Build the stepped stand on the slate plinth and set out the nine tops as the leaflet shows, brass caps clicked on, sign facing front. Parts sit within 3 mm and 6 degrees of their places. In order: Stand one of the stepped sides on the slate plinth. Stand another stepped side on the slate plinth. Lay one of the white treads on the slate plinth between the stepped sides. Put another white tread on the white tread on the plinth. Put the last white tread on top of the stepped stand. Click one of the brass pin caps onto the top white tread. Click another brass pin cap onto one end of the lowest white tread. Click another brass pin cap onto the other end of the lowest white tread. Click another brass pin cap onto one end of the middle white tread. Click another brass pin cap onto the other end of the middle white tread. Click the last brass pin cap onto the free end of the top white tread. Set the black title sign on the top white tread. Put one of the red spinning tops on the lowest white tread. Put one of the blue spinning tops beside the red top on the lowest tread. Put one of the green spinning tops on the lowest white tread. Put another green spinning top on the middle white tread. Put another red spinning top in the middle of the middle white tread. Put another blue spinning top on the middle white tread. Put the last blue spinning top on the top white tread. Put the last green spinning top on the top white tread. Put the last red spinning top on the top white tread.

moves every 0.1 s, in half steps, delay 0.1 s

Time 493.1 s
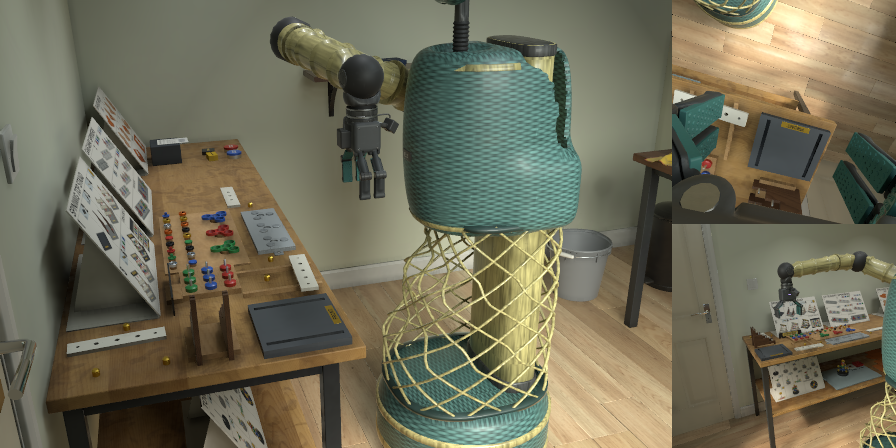C521 R514618590501600500527500404112e474554703

hold
B500500502
B500500509
B500500518
B500500527
R502500499 B500500535
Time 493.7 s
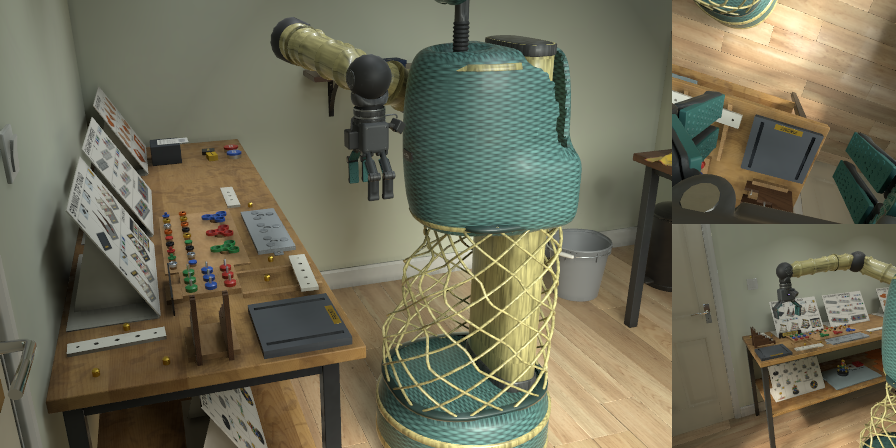C521 R521618586501600500532500405112e475554697

R502500499 B500500543
R502500499 B500500551
B500500557
B500500563
R502500501 B500500569
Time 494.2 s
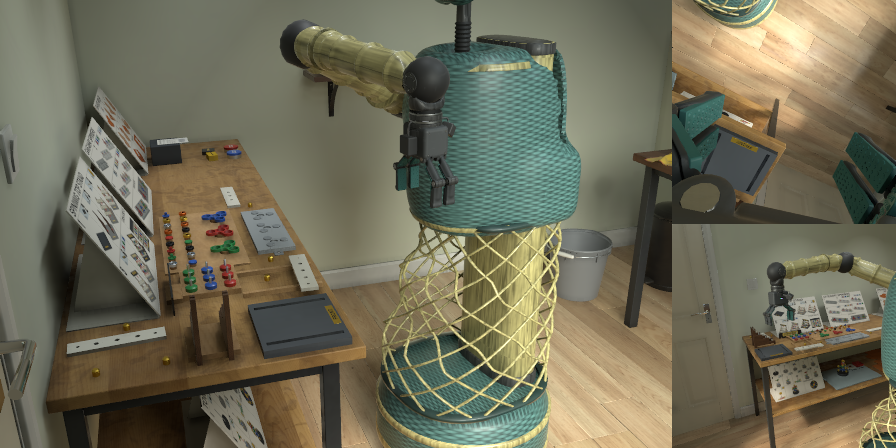C521 R552618574501600500550500413112e485554673

B500500573
B500500577
B500500579
B500500581
B500500581
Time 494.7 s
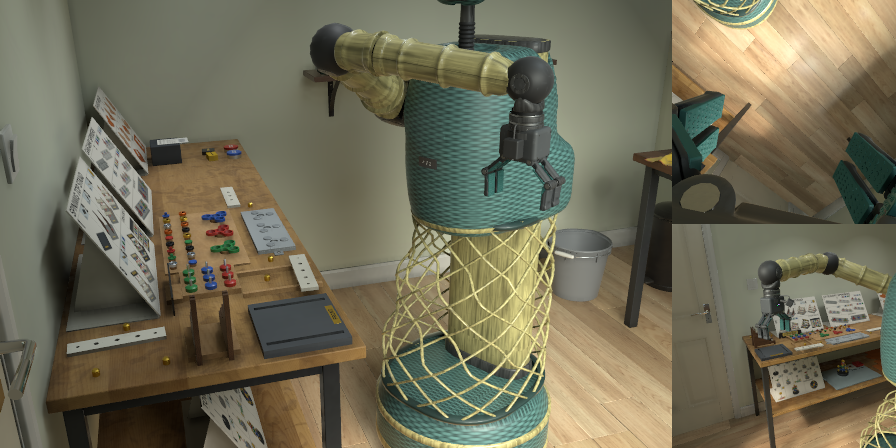C521 R600618567501600500573500432112e506554643

R502498501 B500500581
B500500579
B500500577
B500500574
B500500569
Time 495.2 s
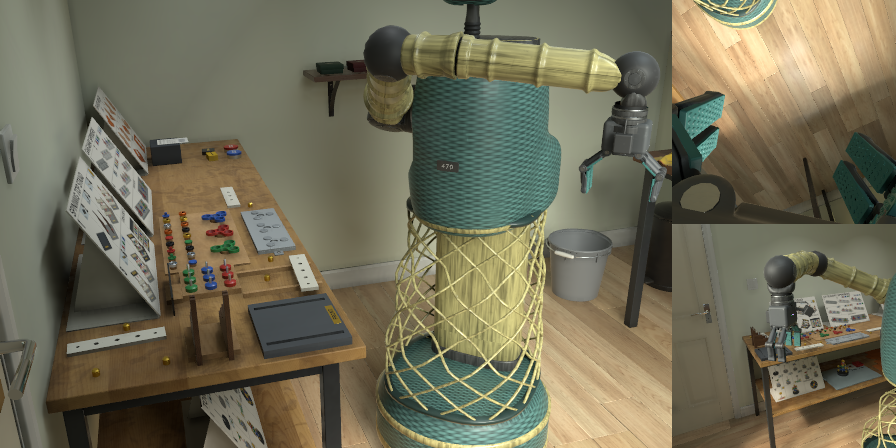C521 R648618576500600500590500456112e537554620

B500500563
R498500501 B500500557
R498500499 B500500550
B500500543
B500500536
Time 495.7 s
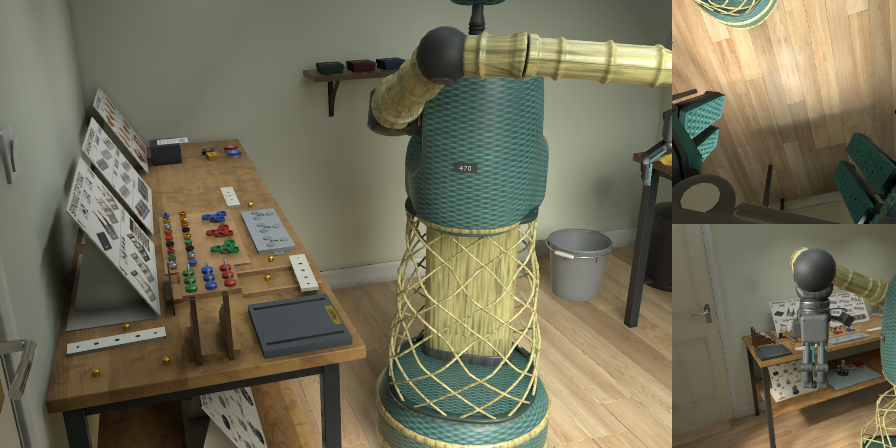C521 R679618589500600500597500476112e561554610

R498500499 B500500527
B500500518
R496498499 B500500509
B504500502
B513500499
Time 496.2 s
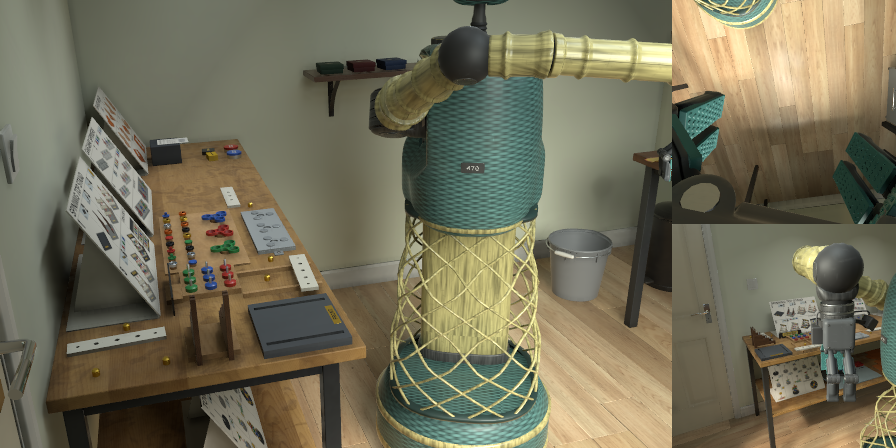C521 R687617594500600500598500482112e567554607

R499502498 B526500499
B538500499
B548500499
B555500499
B560500500
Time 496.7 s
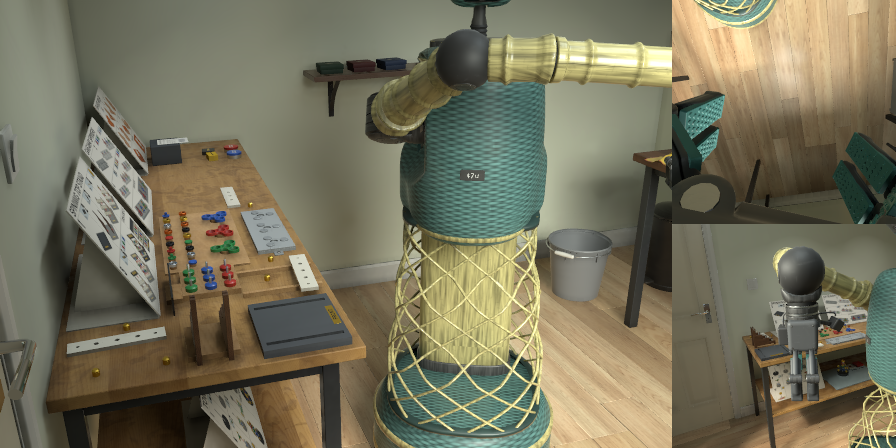C521 R683618572500600500598500482112e563554586

B562500500
B560500500
B557500499
B550500499
B541500500
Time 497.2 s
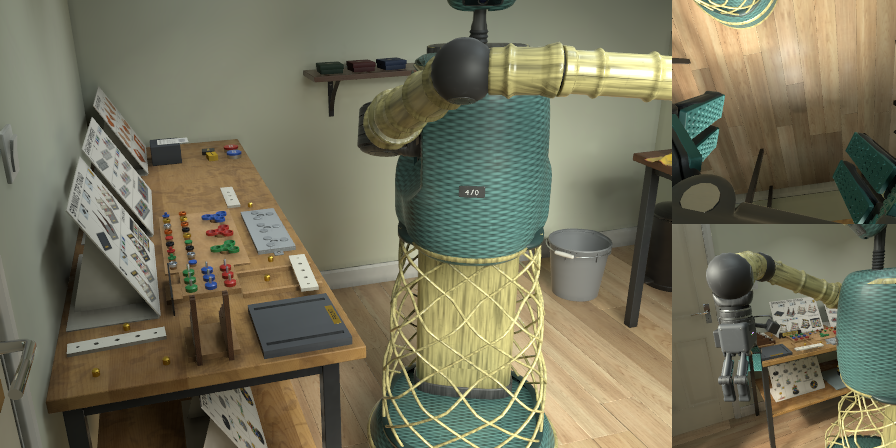C521 R676618541500600501598500481112e557554555

B529500500
B516500500
B505500498
B500500491
B499500481
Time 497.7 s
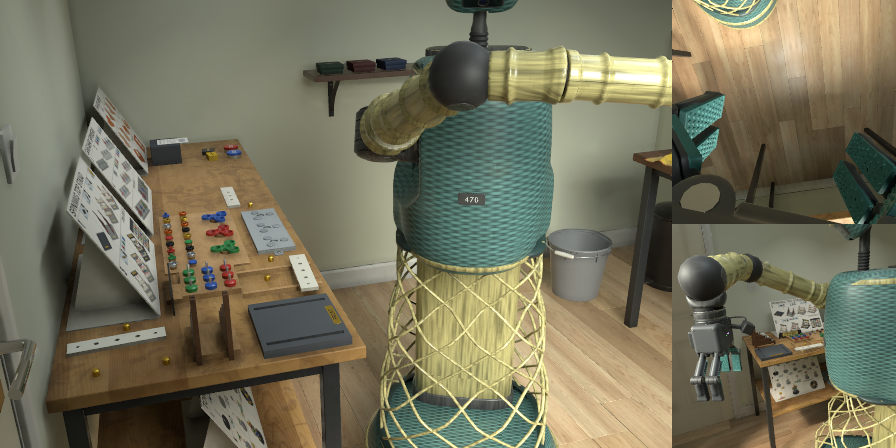C521 R674618533500600500598500480112e554554547

R497500497 B499500470
B500500461
B500500452
B499500445
R498500499 B499500438
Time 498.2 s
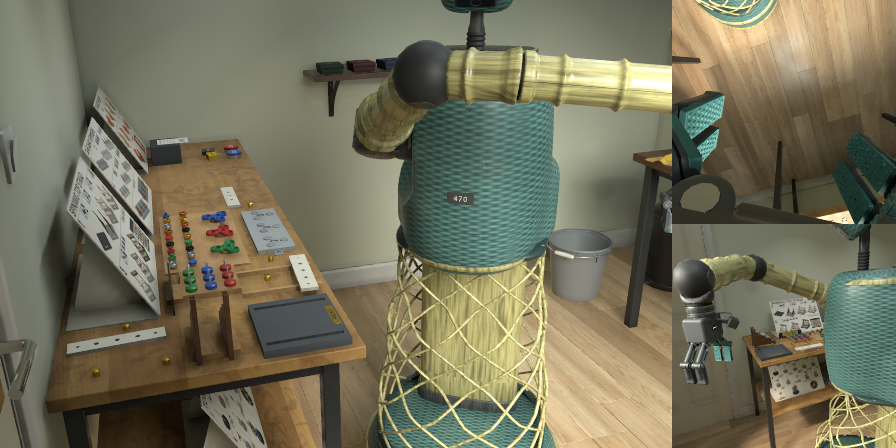C521 R650618520500600500594500465112e535554554

R498498501 B500500432
B500500426
R498500499 B500500423
B500500421
B500500421
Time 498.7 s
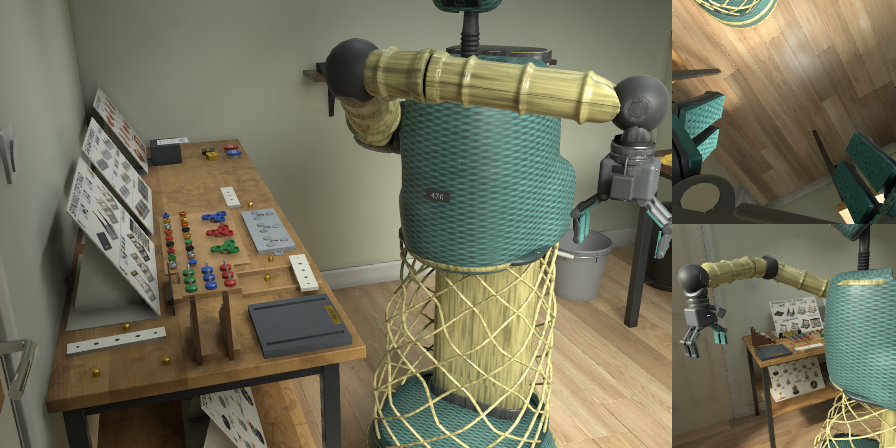C521 R606618508501600500580500440112e504554573

B500500422
B500500423
B500500426
B500500431
B500500437
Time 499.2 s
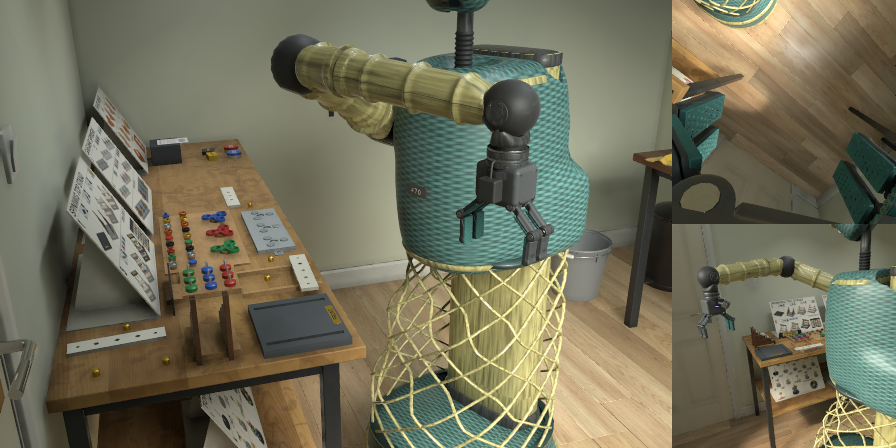C521 R559618509501600500560500420112e480554600

B500500444
R502500501 B500500451
B500500460
R502500499 B500500469
B500500479
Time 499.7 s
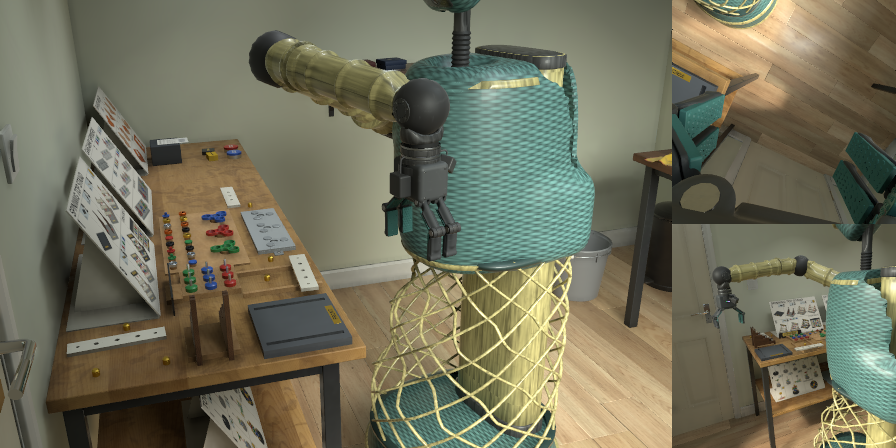C521 R532618516501600500545499411112e470554619

R502500499 B500500490
R504500499
hold
hold
hold
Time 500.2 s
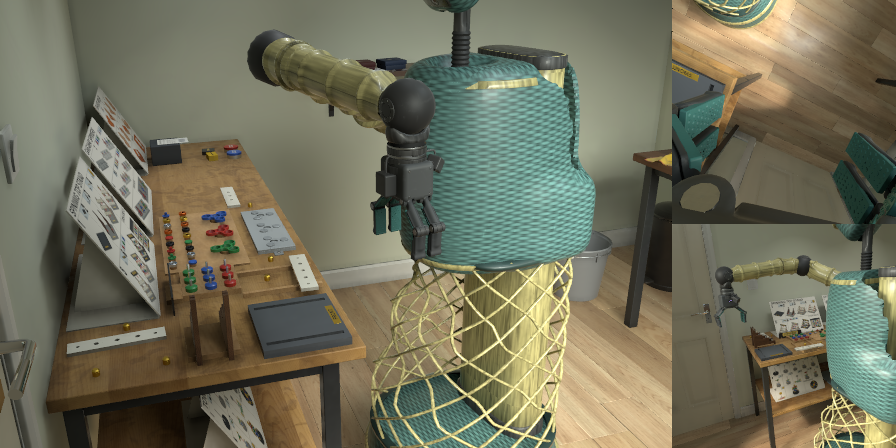C521 R530618517501600500544500410112e469554621

hold
R499500498
R495502495497500503500
R492504492493498504500
R487506486490498506500
R481508480487498509500
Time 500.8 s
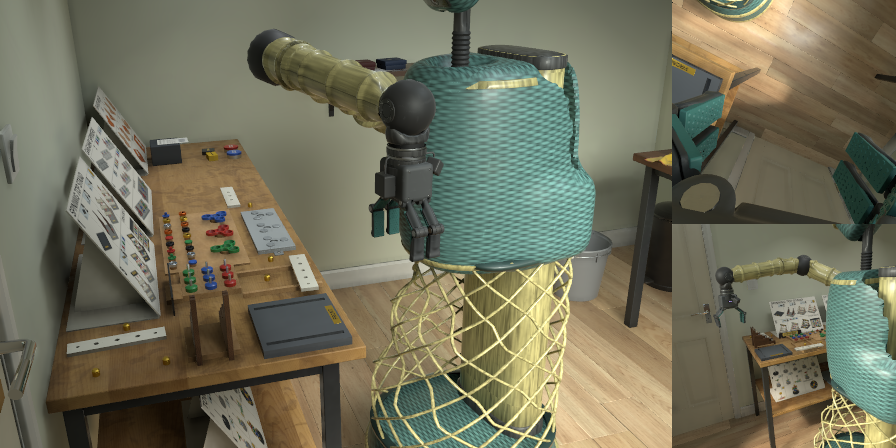C521 R528619515498600495545497411112e469553621

R476508475484496512500
R470506473482494514500
R467506468479492517500
R465504463476490518500
R463502461474488520500e503478511
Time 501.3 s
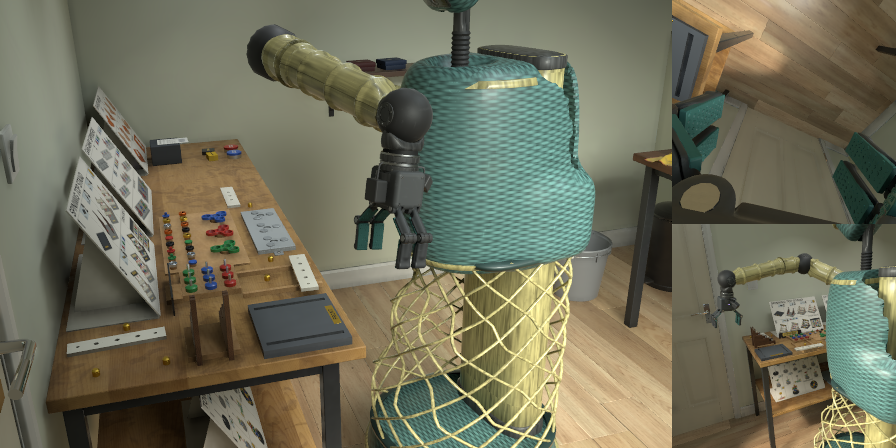C521 R520621506485596477552488415112e469551623

R462498458473486522500
R460492456470482525500
R462490456470478527500
R466486457470474527500e501474517
R472482459472470527500e503472518
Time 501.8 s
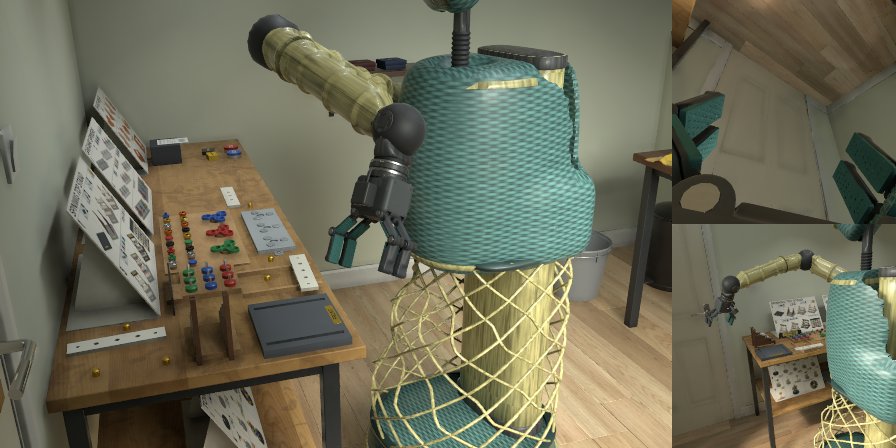C521 R510619494472581449570481431112e470545626

R477480463473466530500e501474517
R483478464472462532500e503472518
R492478471474458532500e503472519
R500482479478456533500e503474519
R508486488481454532500e503474519
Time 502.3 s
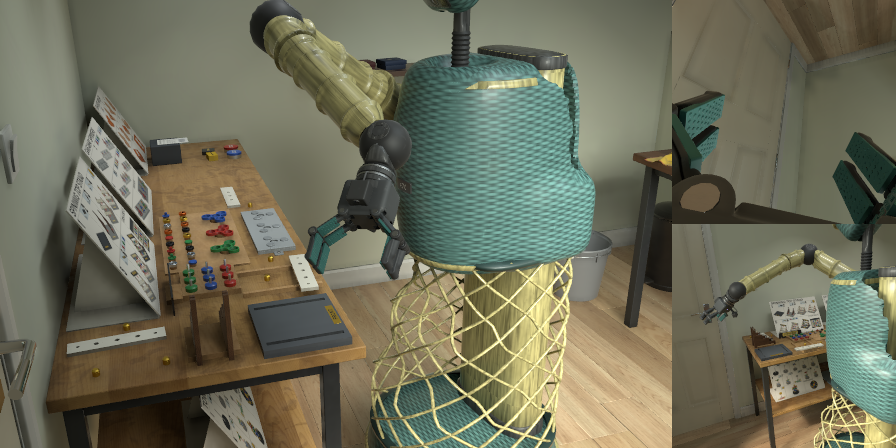C521 R506614485475558422593493465112e471538631

R513492491483452531500e503474519
R510494494487452523500e501476519
R507498496490456514500e499482518
R499500498493460504500e498486516
R493508502501464498500e498488514
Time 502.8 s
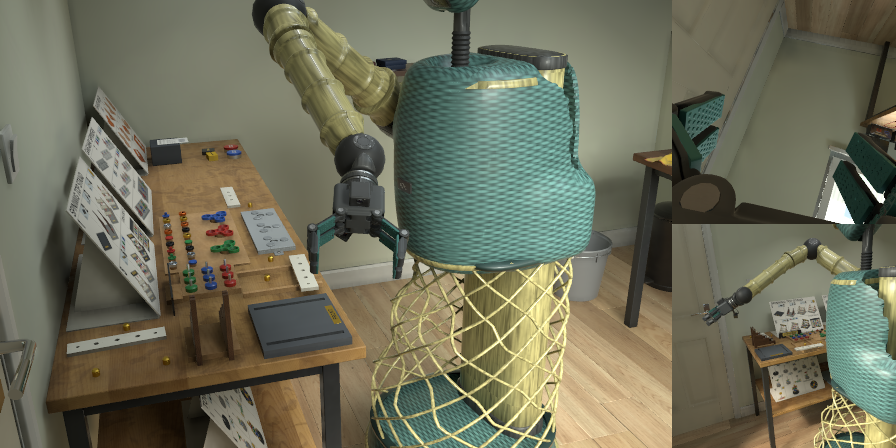C521 R508613483501546411599508506112e472532635

R485514510508468494500e496488513
R480522521514472496500e499488512
R472530532519474497500e501488513
R466536540525476499500e501488513
R457540550531480502500e503488511
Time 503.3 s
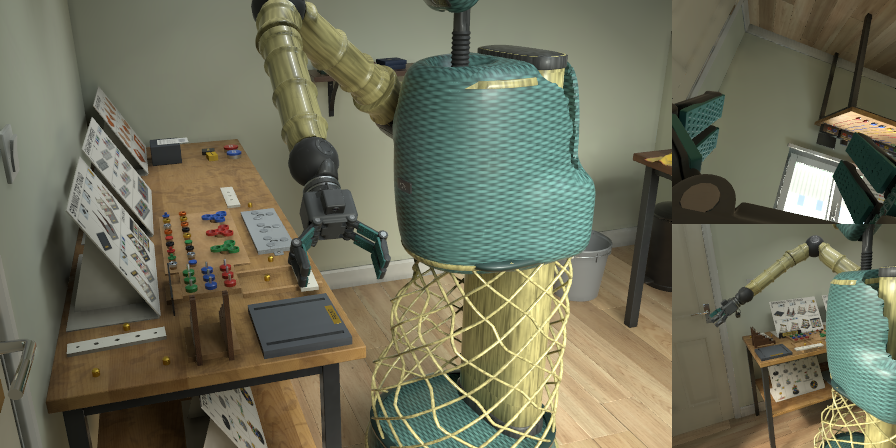C521 R502620490525557422595502532112e471529639

R447542556534484505500e503486511
R441542562535488508500e506486510
R434542567537492508500e506486508
R428538571539494509500e507488506
R424532572540498511500e507488506
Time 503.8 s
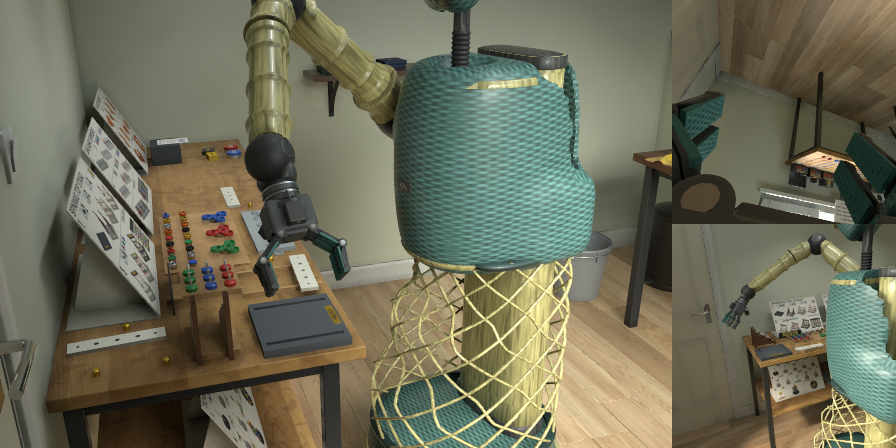C521 R485631507528580448590496542112e471526642

R421528574539502515500e507488506
R422522572537504517500e509488507
R424514570536506514500e509490505
R425510566533508515500e507492504
R428506563529508514500e505492504
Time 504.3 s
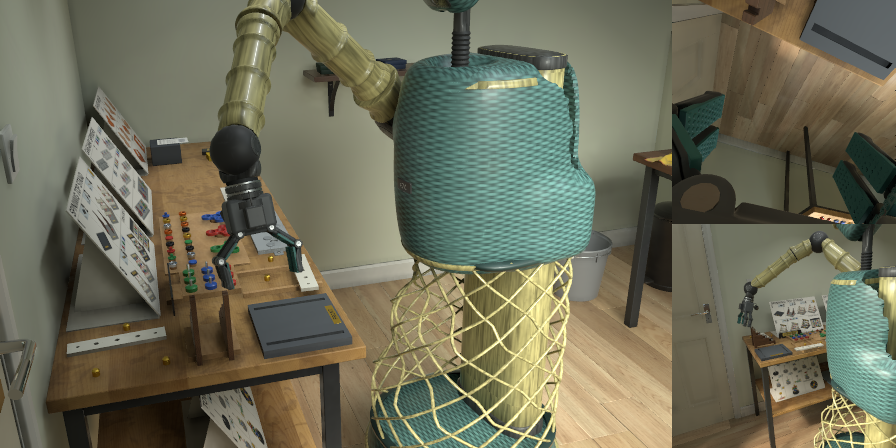C521 R464637527515596476593494537112e471523645

R438502558527508514500e506492502
R444498551523508515500e506494500
R453496543520508512500e506494500
R461496535518508511500e506496500
R470496527514506508500e505498497
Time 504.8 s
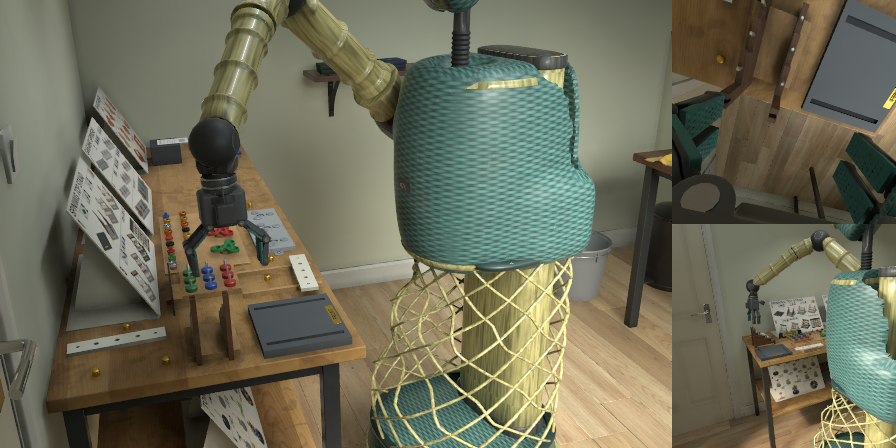C521 R449637541503600495596498529112e471522646

R480496519509504507500e504498499
R489496511505502504500
hold
hold
hold
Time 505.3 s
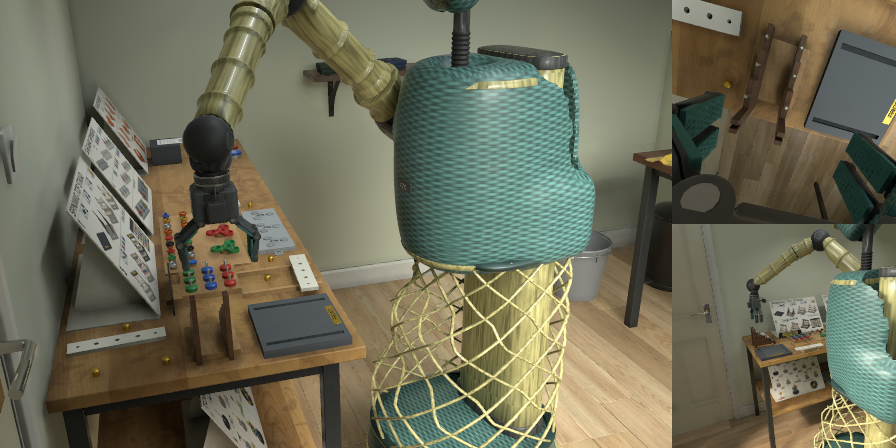C521 R446636544500600500596500527112e472522647

hold
R500512500499500502460
R498524501499500502460
R498530501500500500460
R498526499500500500460
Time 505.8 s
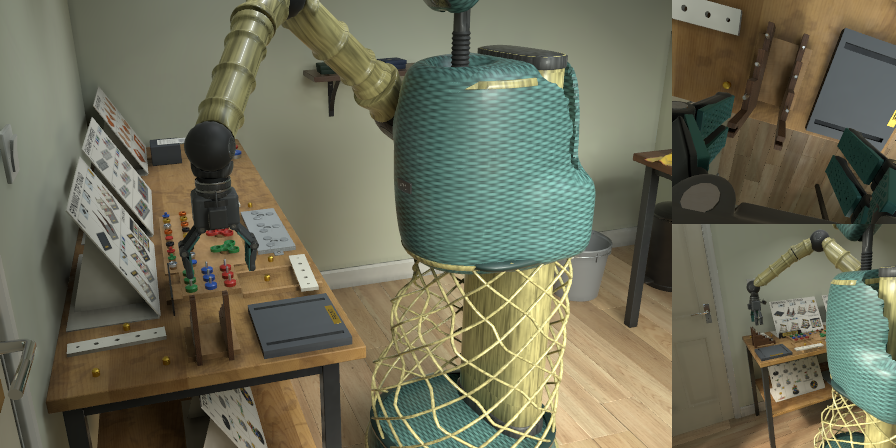C521 R446641544500600500596500527076e471523645

R500516500499500502460
R502504501
hold
hold
R501510502501500498500
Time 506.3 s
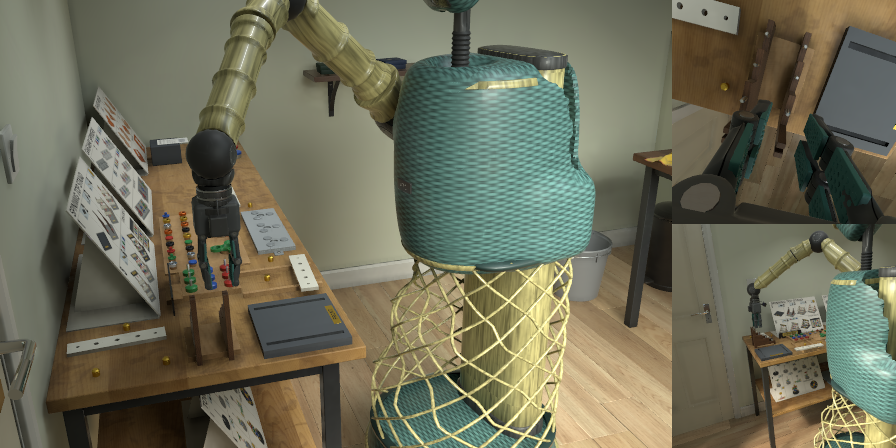C521 R446643544499600500596501527036e472523644

R505522504501500496500
R504542501
R502560501
R502568501
R502566501
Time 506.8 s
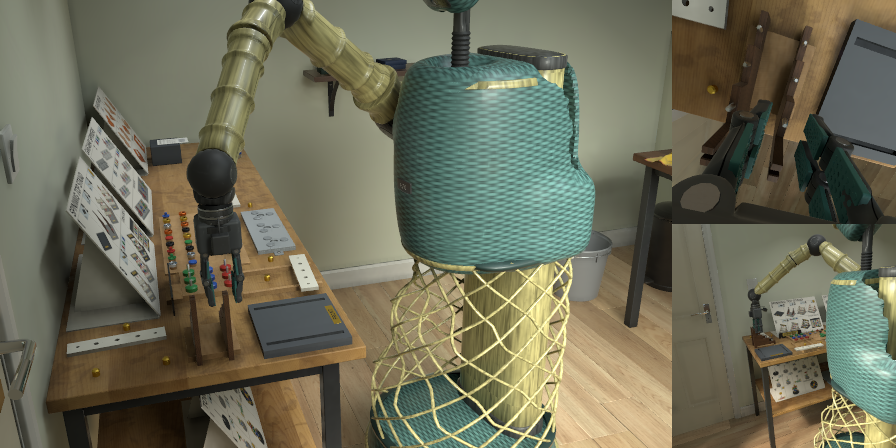C521 R447655544501600500596499527036e469529641

R500550500
R500530500
R500512500
hold
R500498500500500500464
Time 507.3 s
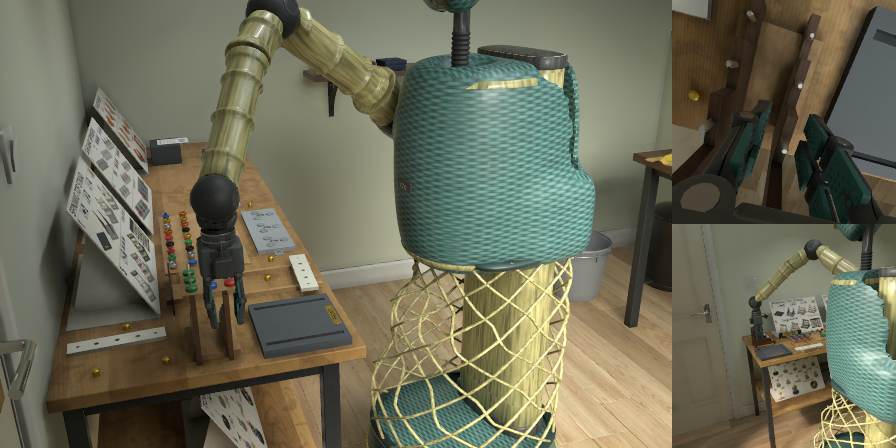C521 R446663544501600500596499527036e468533638

hold
hold
hold
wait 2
R500498500
R500486500
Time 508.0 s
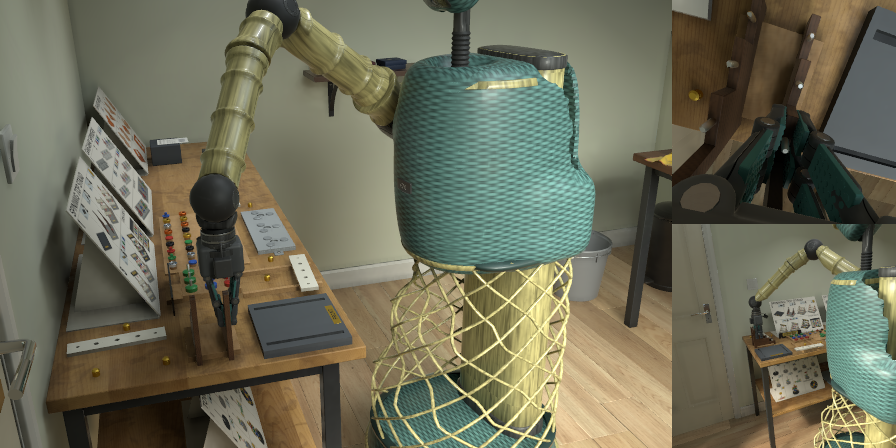C521 R446663544501600500596499527010e468533638

R502468501
R506442502500504500500
R510428501500510500500e514462525
R516440500500518500500
R524468503500526500500
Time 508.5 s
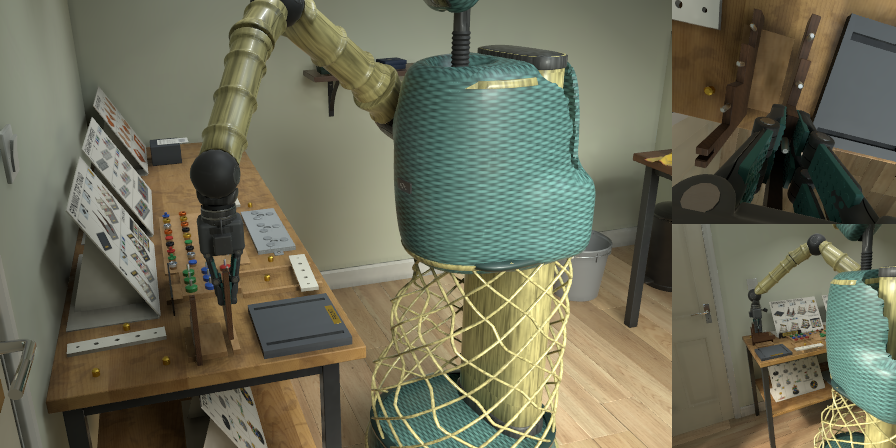C521 R449649545501600500598499520010e472525642

R531490500500532500500
R532500503500536500500
R532502503500538500500
R534502503501538498500
R534502503500538500500e520490495
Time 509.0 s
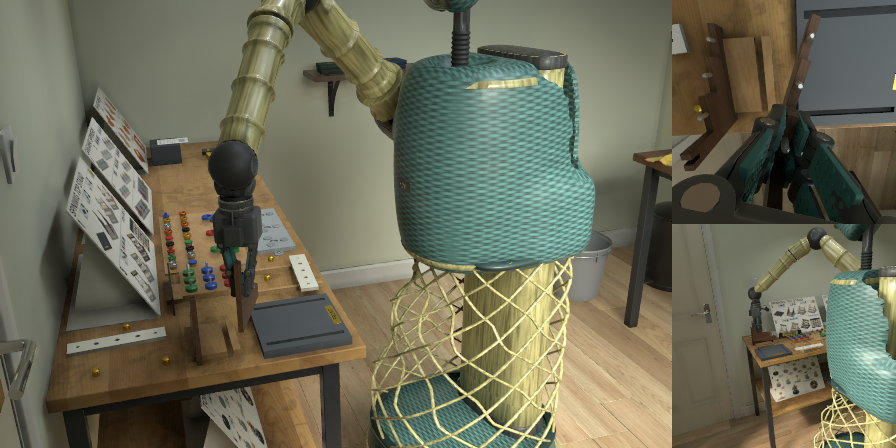C521 R457648545501600500599499486010e482519639

R534504503500538500500e510494501
R532504503500538500500e506496502
R534502503500538500500e508494500
R534504503501536498500e506494502
R534504503501536498500e506494500
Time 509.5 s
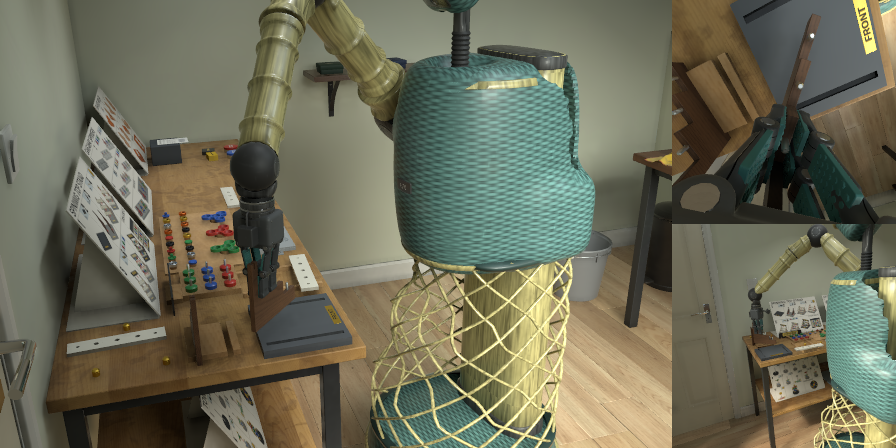C521 R467649546500600500587500451010e485517639

R534504503500538500500e504496501
R534504503500538500500e496498505
R532502503500538500500e499498504
R532502503501538498500e502498501
R534504503501536498500e498500501
